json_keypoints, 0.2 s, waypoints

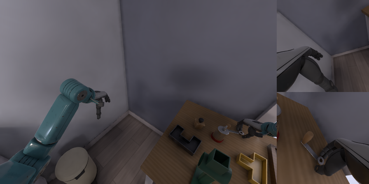R 596 -535 15, 1 -1 -100, 100 2 1, 34, tips 15 23 124, 21 72 125, 4 72 125. L 504 262 182, 0 0 -100, -100 0 0, 96, tips 15 12 123, 21 -106 124, 4 -106 125. Base. Head 10 39. Camera 150 15 603, 77 13 -62, 17 -99 0
{"right": {"points": [595.1, -534.0, 134.6, 568.7, -535.2, 14.4, 623.1, -534.0, 14.8], "thumb": [15.1, 22.8, 124.1], "index": [21.0, 72.4, 125.2], "middle": [4.2, 72.1, 125.5]}, "left": {"points": [503.5, 262.4, 301.7, 445.6, 262.2, 181.7, 561.6, 262.2, 181.8], "thumb": [15.1, 12.0, 123.1], "index": [21.2, -105.7, 124.2], "middle": [4.1, -106.2, 125.3]}, "base": [0.0, 0.0, 0.000], "head": [0.170, 0.674]}

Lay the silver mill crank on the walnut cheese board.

{"right": {"points": [594.4, -534.0, 132.1, 573.3, -535.4, 12.0, 616.3, -534.4, 12.2], "thumb": [15.1, 30.8, 124.1], "index": [21.1, 62.4, 125.2], "middle": [4.2, 63.1, 125.5]}, "left": {"points": [503.8, 262.1, 301.7, 445.9, 262.0, 181.7, 561.9, 262.0, 181.7]}, "base": [-0.1, 0.0, 0.000]}
